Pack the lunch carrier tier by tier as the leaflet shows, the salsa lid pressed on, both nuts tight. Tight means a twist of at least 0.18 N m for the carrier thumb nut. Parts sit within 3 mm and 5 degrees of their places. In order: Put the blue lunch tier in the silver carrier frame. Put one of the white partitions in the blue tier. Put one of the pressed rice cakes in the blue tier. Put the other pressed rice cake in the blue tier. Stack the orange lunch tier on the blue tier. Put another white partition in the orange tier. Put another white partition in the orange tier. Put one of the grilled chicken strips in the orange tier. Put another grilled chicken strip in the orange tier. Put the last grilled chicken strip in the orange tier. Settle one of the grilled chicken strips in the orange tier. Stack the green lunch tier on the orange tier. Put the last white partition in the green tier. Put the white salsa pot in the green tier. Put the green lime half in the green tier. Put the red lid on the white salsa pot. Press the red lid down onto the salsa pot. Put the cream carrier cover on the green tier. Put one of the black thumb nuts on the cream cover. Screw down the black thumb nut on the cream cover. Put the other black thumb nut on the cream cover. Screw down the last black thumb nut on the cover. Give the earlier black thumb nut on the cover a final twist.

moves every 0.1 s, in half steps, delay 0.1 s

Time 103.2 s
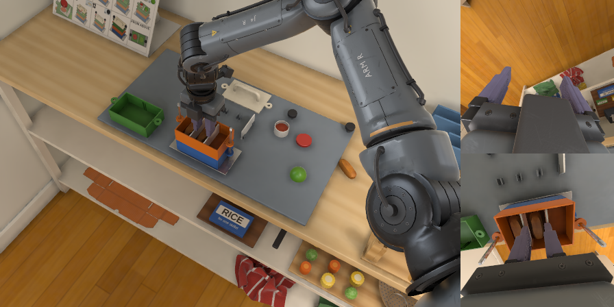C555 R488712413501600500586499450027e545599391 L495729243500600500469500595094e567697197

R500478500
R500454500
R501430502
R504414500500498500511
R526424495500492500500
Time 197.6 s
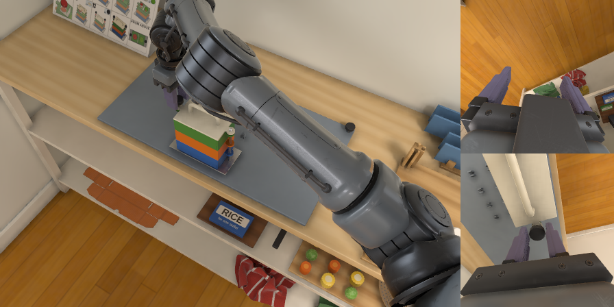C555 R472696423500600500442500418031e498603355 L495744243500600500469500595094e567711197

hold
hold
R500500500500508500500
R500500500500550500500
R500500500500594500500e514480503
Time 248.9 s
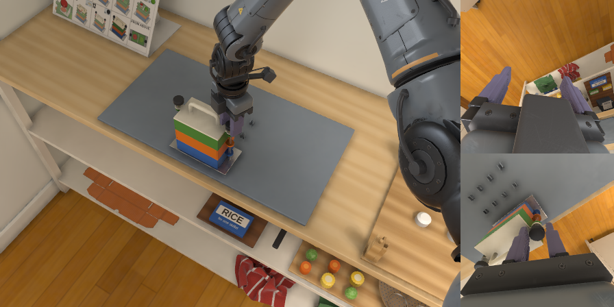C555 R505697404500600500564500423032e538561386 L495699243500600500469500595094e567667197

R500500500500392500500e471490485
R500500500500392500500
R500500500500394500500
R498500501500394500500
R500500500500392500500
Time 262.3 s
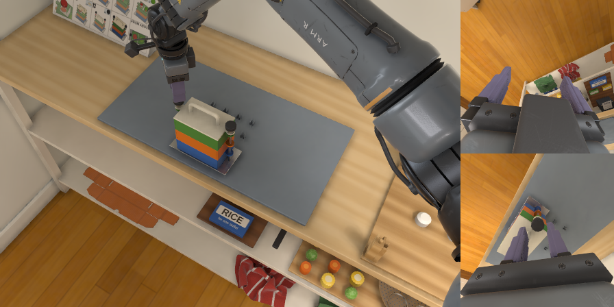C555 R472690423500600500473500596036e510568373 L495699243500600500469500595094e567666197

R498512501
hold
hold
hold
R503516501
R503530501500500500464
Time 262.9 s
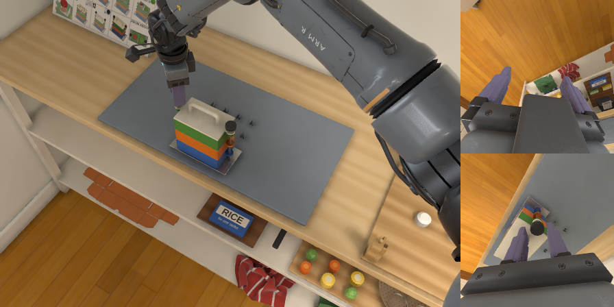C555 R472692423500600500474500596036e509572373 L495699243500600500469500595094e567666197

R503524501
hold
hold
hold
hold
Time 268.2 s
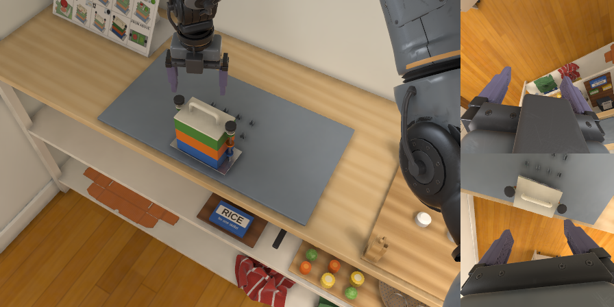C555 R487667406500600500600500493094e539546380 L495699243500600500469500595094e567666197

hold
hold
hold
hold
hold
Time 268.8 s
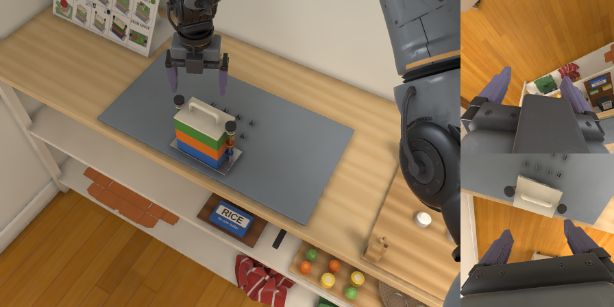C555 R487667406500600500600500493094e539546380 L495699243500600500469500595094e567666197

done
